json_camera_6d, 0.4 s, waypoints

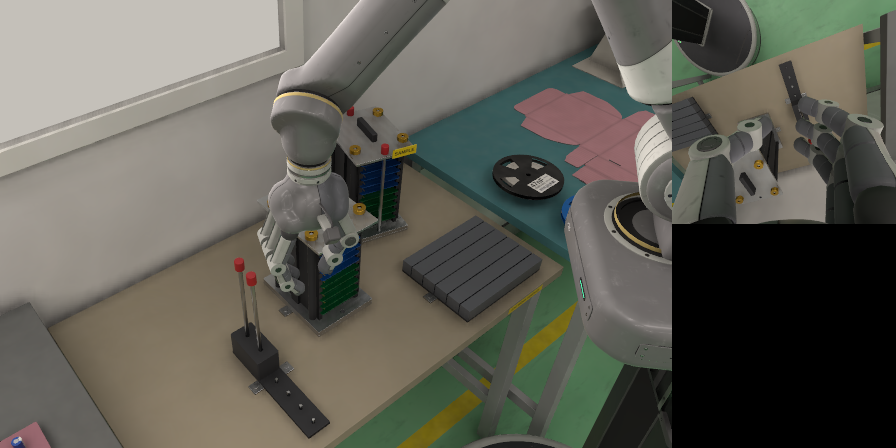R -41 63 995, -3 76 65, -95 18 -25, 30, tips 0 -28 176, 30 26 178, 0 25 178, -30 26 178. Base. Camera 1826, 1 -75 -66
{"arm": {"position": [-0.041, 0.063, 0.995], "rotation": [0.311, 0.628, -0.714, -0.950, 0.183, -0.253], "gripper": 0.030, "thumb": [0.000, -0.028, 0.176], "index": [0.030, 0.026, 0.178], "middle": [0.000, 0.025, 0.178], "ring": [-0.030, 0.026, 0.178]}, "base": [0.000, 0.000, 0.000]}

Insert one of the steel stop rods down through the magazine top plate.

{"arm": {"position": [-0.120, 0.062, 1.069], "rotation": [0.802, 0.404, -0.441, -0.597, 0.492, -0.634], "gripper": 0.030, "thumb": [0.000, -0.027, 0.176], "index": [0.030, 0.026, 0.178], "middle": [0.000, 0.026, 0.178], "ring": [-0.030, 0.026, 0.178]}, "base": [0.000, 0.000, 0.000]}
